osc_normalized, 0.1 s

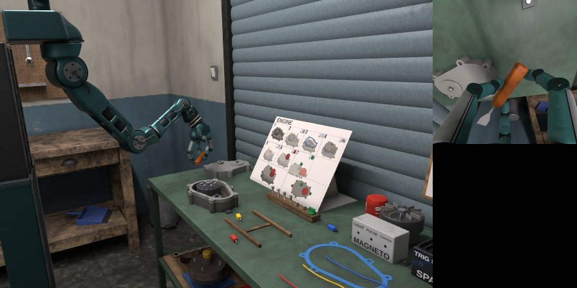R 583 133 107, 8 14 -99, -75 66 3, 51, tips 0 -10 154, 39 23 153, -40 23 153. Base. Camera 40 -1237 520, 40 89 -24, 91 -42 -5

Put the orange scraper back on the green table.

[-0.018, -0.005, -0.035, -0.038, 0.014, 0.188, 0.52, 0.000, 0.000, 0.000, 0.000, 0.000, 0.000, 0.000, 0.000, 0.000, 0.000, 0.000, 0.000]
